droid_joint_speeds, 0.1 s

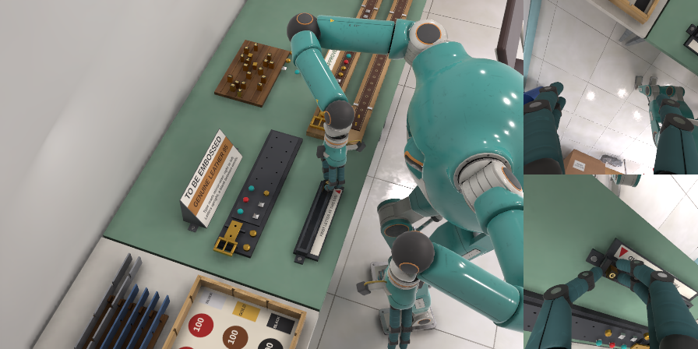R joints 113 44 -77 125 85 -80 6, 363 8 39, 4 12 -99, -17 98 11, 20, tips 0 -20 146, 12 16 146, -12 17 147. L joints -22 95 79 109 -72 115 -66, 330 480 234, 0 0 -100, 0 -100 0, 126, tips 0 75 145, 12 -74 147, -12 -74 147. Torso joints 367. Base. Camera 634 978 1394, -5 -60 -80, -100 9 0

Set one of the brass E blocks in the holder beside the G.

[0.08, 0.07, 0.10, 0.03, 0.16, -0.06, -0.02, 0.86, 0.000, 0.000, 0.000, 0.000, 0.000, 0.000, 0.000, 0.000, 0.000, 0.00, 0.00, 0.00, 0.00, 0.00, 0.00, 0.00, 0.00, 0.000, 0.000, 0.000, 0.000, 0.000, 0.000, 0.000, 0.000, 0.000, 0.000, 0.000, 0.000, 0.00]
